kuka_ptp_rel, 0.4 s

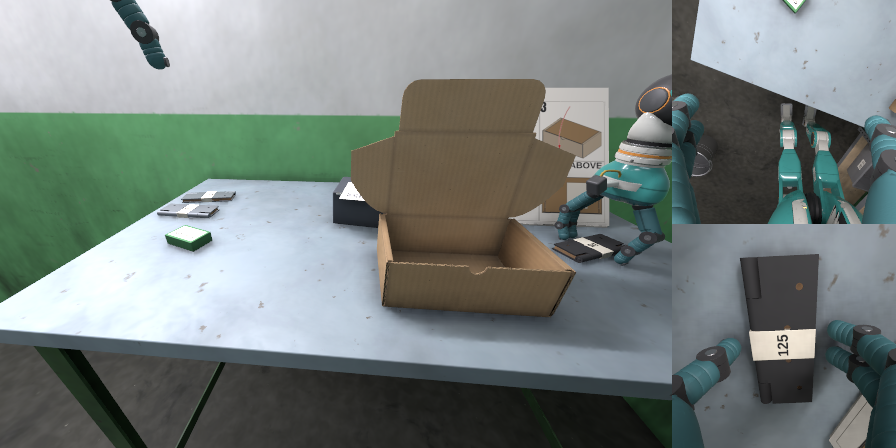R joints 54 73 -58 55 92 -73 -11, 471 -578 16, 1 1 -100, 100 6 1, 68, tips 0 -44 145, 12 42 146, -12 42 146. L joints 102 47 -68 72 -82 102 -42, 540 150 298, 0 0 -100, 0 -100 0, 126, tips 0 75 145, 12 -74 147, -12 -74 147. Torso joints 483. Base. Camera 196 -22 267, 86 -22 -47, -25 -97 0

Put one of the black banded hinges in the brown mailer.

R: PTP_REL {A1 0.10, A2 0.37, A3 0.10, A4 0.47, A5 0.02, A6 -0.26, A7 0.22}
R: GRIP(39.3)
R: SET_thumb({thumb_x 0.0, thumb_y 14.4, thumb_z 0.1})
R: SET_index({index_x 0.0, index_y -15.5, index_z 0.1})
R: SET_middle({middle_x 0.0, middle_y -15.9, middle_z 0.0})
L: PTP_REL {A1 -0.03, A2 0.10, A3 0.03, A4 0.13, A5 0.02, A6 -0.01, A7 0.04}
